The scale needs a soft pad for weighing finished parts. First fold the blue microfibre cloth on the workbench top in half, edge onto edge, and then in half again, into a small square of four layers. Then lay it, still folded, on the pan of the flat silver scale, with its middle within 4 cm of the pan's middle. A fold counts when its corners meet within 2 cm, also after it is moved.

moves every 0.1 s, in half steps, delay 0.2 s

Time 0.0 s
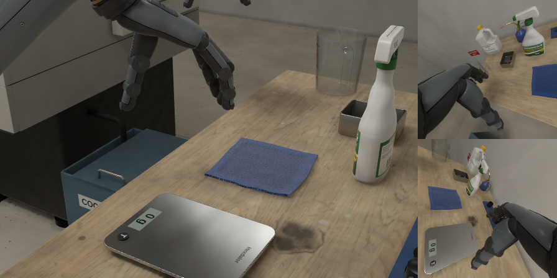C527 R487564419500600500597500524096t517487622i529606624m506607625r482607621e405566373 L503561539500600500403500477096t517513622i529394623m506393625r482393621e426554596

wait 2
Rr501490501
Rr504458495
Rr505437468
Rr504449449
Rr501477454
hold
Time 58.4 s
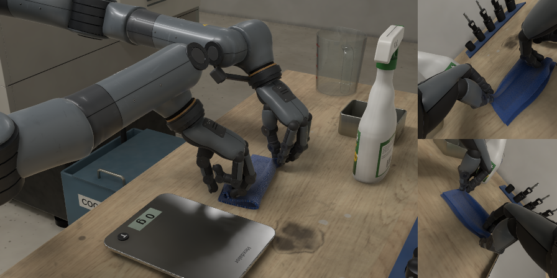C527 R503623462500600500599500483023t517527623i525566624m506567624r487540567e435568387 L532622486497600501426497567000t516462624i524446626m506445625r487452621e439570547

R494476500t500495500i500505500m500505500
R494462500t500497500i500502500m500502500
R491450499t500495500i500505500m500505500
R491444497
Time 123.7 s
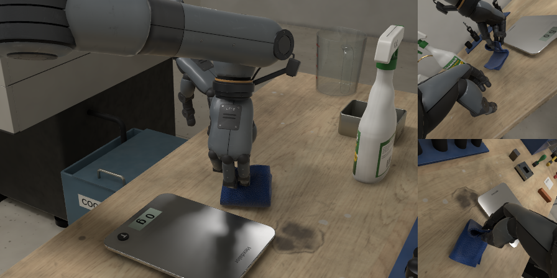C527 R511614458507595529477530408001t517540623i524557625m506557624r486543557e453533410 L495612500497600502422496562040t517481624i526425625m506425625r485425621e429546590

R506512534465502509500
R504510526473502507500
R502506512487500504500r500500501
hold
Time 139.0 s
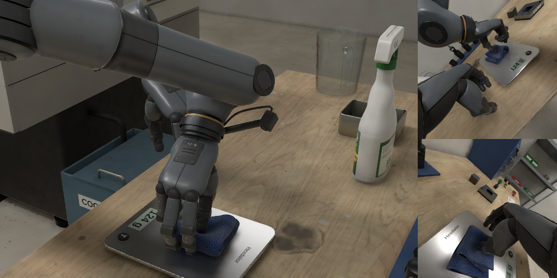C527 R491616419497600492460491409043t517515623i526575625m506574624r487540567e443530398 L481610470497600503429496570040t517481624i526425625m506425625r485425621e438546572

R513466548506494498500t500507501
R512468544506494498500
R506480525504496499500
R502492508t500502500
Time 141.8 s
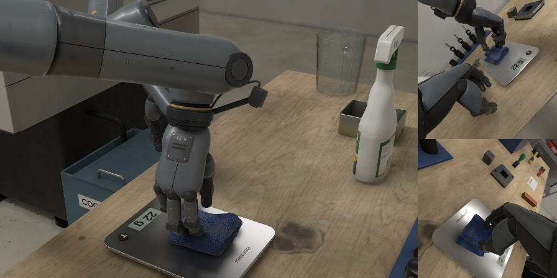C527 R493613427513594531464534413035t517521624i526573625m506573624r487541567e429531386 L481610470497600503429496570040t517481624i526425625m506425625r485425621e437546572

R500508500510500497500
R500506500506500498500
hold
R500500500
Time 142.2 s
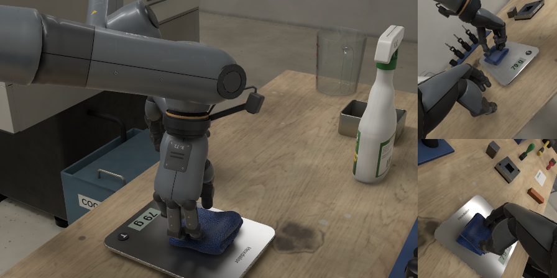C527 R494615428515592537465540416035t517521624i526573625m506573624r487541567e427532385 L481610470497600503429496570040t517481624i526425625m506425625r485425621e438546572

Rm500501501
R500498500498500501500
R500490500493500504500
R501482502487500506500
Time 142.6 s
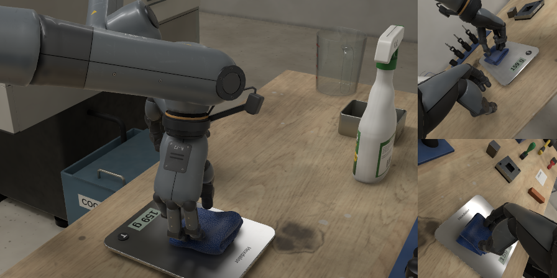C527 R494615428516592537465540416035t517521624i526573625m506573625r487541567e426532385 L481610470497600503429496570040t517481624i526425625m506425625r485425621e438546572

R501482502482500508500
R501486502480498509500
R501488504480496509500e532486528
R501486504478498509500
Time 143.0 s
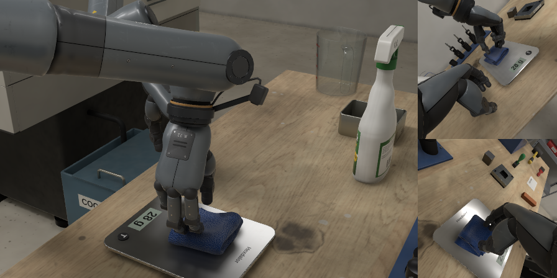C527 R494612427511596527463529412036t517521624i526573625m506573625r487541567e429531387 L482610470497600503429496570040t517481624i526425625m506425625r485425621e438546572

R502476508472498511500
R501470510470496512500
R502480508481498506500
R501492504492500502500
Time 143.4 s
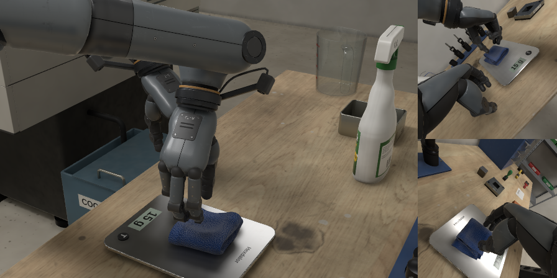C527 R494607428502600506464507407036t517521624i526573625m506573625r487541567e439527396 L482610470497600503429496570040t517481624i526425625m506425625r485425621e437546572

hold
hold
R510502484513504494500
R522504470524508490500
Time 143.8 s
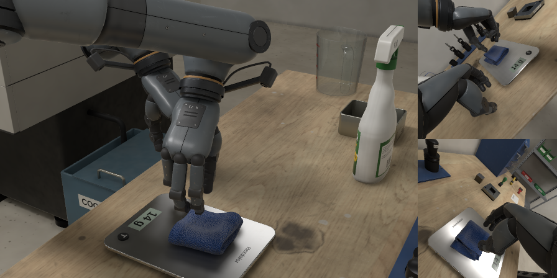C527 R494606428501600503464503407036t517521624i526573625m506573625r487541567e440527397 L481610470497600503429496570040t517481624i526425625m506425625r485425621e437546572

R526516462526508490500
R523530466524508490500
R515530481518504492500
R506520498514502491500
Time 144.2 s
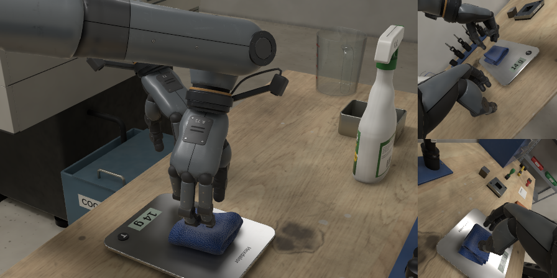C527 R499609422509597520460522411036t517521624i526573625m506573625r487541567e434530391 L481610470497600503429496570040t517481624i526425625m506425625r485425621e438546572

R502514508514500491500
R501512508515500493500
R502508506515500493500
R504506505512500492500
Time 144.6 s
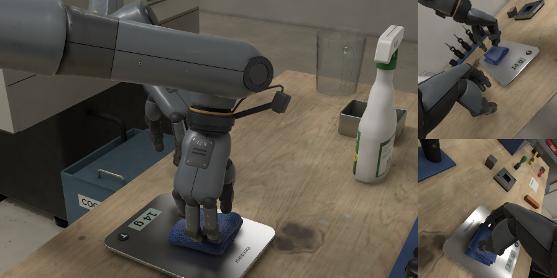C527 R500613423514594531460534415036t517521624i526573625m506573625r487541567e431531388 L481610470497600503429496570040t517481624i526425625m506425625r485425621e438546572

R504506505511500494500
R502504506508500498500
R502492506496500501500
R499480504485500507500
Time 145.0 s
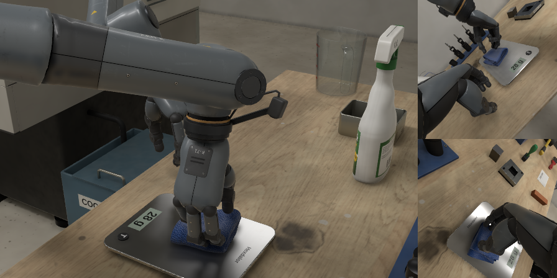C527 R501614424518591538462542418036t517521624i526573625m506573625r487541567e429532387 L482610470497600503429496570040t517481624i526425625m506425625r485425621e437546572

R494478506482498508500
R488484508482496508500
R484486509480496509500
R482486510480496510500
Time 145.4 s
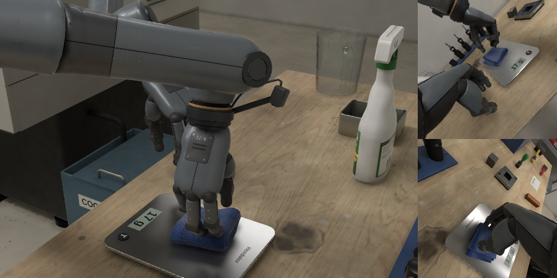C527 R500611425513595529461532414036t517521624i526573625m506573625r487541567e432531389 L482610470497600503429496570040t517481624i526425625m506425625r485425621e438546572

R478480517474494512500
R475476527471492513500
R483484520480494509500
hold
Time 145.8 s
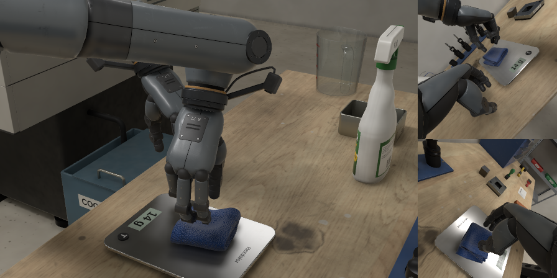C527 R496607427505599512463513408036t517521624i526573625m506573625r487541567e436529393 L482610470497600503429496570040t517481624i526425625m506425625r485425621e438546572

hold
hold
R500500500
hold
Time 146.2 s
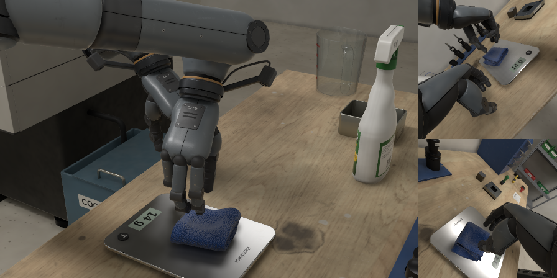C527 R494606428502600506465507407036t517521624i526573625m506573625r487541567e439528395 L481610470497600503429496570040t517481624i526425625m506425625r485425621e437546572

R499500504e502492506
hold
hold
hold
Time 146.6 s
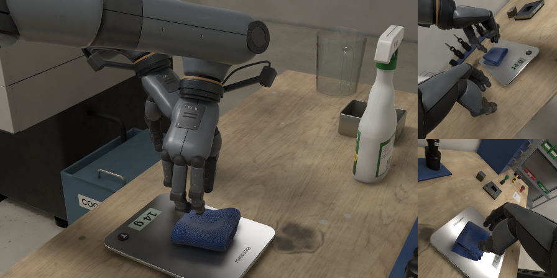C527 R494606429502600506465507407036t517521624i526573625m506573625r487541567e439527396 L482610470497600503429496570040t517481624i526425625m506425625r485425621e438546572

R499502538510498497500
R496508575517496493500
R497520585517494493500
R498530574515496495500
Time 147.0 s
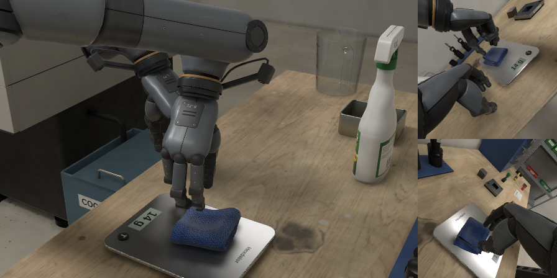C527 R494607437505599513466513407036t517521624i526573625m506573625r487541567e441527397 L482610470497600503429496570040t517481624i526425625m506425625r485425621e438546572

R499522542510498497500
R500508513
R498500501
hold
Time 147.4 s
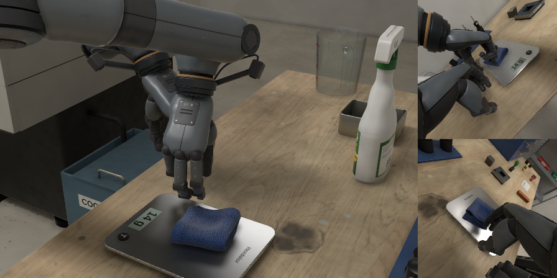C527 R494611447507598519469520407036t517521624i526573625m506573625r487541567e444528400 L482610470497600503429496570040t517481624i526425625m506425625r485425621e437546572

hold
hold
R500506500
R500512500
